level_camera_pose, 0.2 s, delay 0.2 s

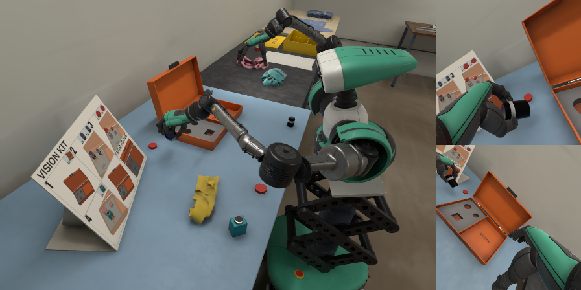R 184 424 1277, 0 100 0, -99 0 15, 96, tips 15 -12 123, 21 106 124, 4 106 125, -13 107 122, -28 104 102. L -141 594 913, -23 96 16, 96 25 -10, 35, tips 15 -22 124, 24 -71 125, 7 -72 125, -10 -43 56, -22 -42 51. Base. Camera 1555, 4 57 82, 100 -6 0
R546606569500600500401500515096t500500500i500500500m500500500r500500500l500500500 L465649478477596516596525490035t500500500i500500500m500500500r500500500l500500500 B500500500

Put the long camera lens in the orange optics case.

L468646488472596493592524470020t505467488i498516496m499517494l501500501
